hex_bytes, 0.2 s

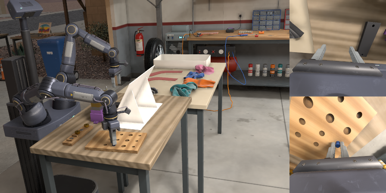R -198 685 1334, 0 100 0, 42 0 -91, 16. L -241 611 2073, 0 100 0, -34 0 -94, 74. Base. Camera 723, -2 33 94, 100 6 0

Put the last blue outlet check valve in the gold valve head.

800804805800800800FFB80080080080080080053F800800800
